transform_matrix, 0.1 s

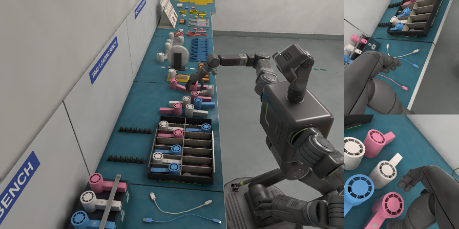R 357 -514 866, 0 0 -100, 100 6 0, 62, tips 15 8 124, 24 85 125, 7 86 125, -10 40 66, -21 39 59. L 275 439 1031, 0 0 -100, -62 78 0, 96, tips 15 12 123, 21 -106 124, 4 -106 125, -13 -107 122, -28 -104 102. Base. Camera 633 759 1736, -8 -77 -64, -100 10 0
right matrix: -0.056 0.998 0.000 0.357 0.998 0.056 0.002 -0.514 0.002 0.000 -1.000 0.866; gripper: 0.062; thumb: 0.015 0.008 0.124; index: 0.024 0.085 0.125; middle: 0.007 0.086 0.125; ring: -0.010 0.040 0.066; little: -0.021 0.039 0.059
left matrix: -0.782 -0.623 0.004 0.275 -0.623 0.782 -0.003 0.439 -0.002 -0.005 -1.000 1.031; gripper: 0.096; thumb: 0.015 0.012 0.123; index: 0.021 -0.106 0.124; middle: 0.004 -0.106 0.125; ring: -0.013 -0.107 0.122; little: -0.028 -0.104 0.102
base: 0.000 0.000 0.000

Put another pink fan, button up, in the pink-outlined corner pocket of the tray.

right matrix: -0.047 0.999 0.000 0.357 0.999 0.047 0.002 -0.513 0.002 0.000 -1.000 0.848; gripper: 0.052; thumb: 0.015 0.013 0.124; index: 0.024 0.080 0.125; middle: 0.007 0.081 0.125; little: -0.022 0.039 0.059
left matrix: -0.782 -0.623 0.003 0.275 -0.623 0.782 -0.004 0.439 0.000 -0.005 -1.000 1.031
